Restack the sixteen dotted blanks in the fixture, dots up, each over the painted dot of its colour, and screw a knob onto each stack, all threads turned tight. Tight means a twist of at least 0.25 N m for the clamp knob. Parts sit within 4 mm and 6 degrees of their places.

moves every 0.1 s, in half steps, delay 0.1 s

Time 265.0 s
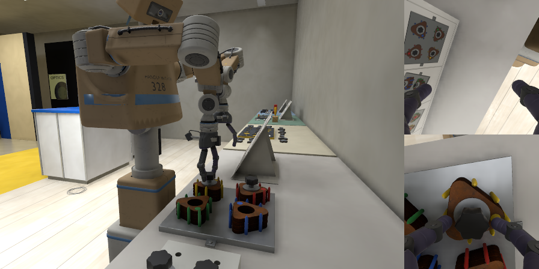C511 R506569435500600500530500595049t500467646i500533646e498472390 L523558504500600499401500489102t500560646i500441647e540458545

R497498499500384500500
R498498501500384500500
R497498499500386500500
R499496498500386500500
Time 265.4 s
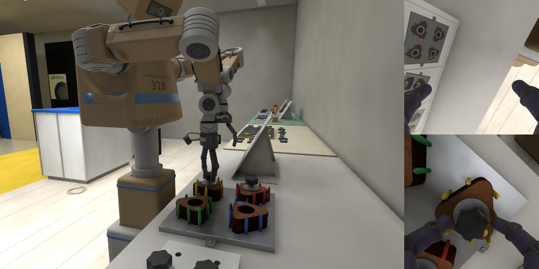C511 R506570435500600500449500586049t500467646i500533647e498468392 L523558504500600500401500489102t500560646i500441647e540458545

R497498499500386500500e501478509
R497498499500388500500
R497498499500386500500
R497498499502386499500e499478510
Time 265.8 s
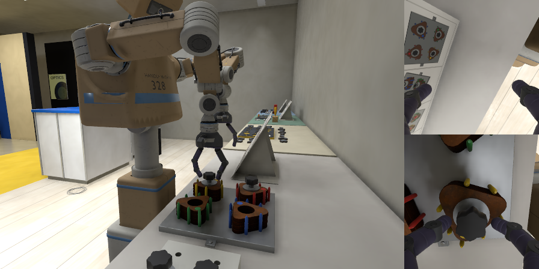C511 R506569435500600500402500520049t500467646i500533647e498464395 L523558504500600500401500489102t500560646i500441647e540458545

R497496499502386499500
R497496499500388500500
R497498499500388500500
R497498499500388500500e500496507
